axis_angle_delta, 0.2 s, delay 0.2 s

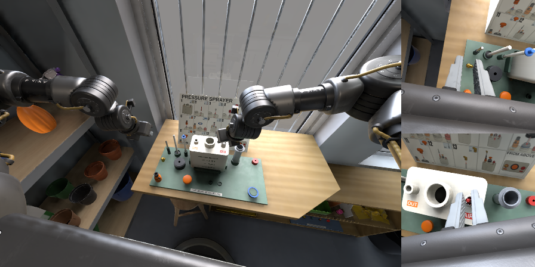R 547 -17 219, 49 21 -85, 40 -92 0, 12. L 503 319 236, 52 0 -85, -1 -100 0, 19. Base. Camera 129 14 686, 67 12 -73, 18 -98 0

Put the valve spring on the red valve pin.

right position: 0.0 0.0 -0.8; gripper: 0.9
left position: 0.0 0.0 0.0
base: 0.0 0.0 0.0
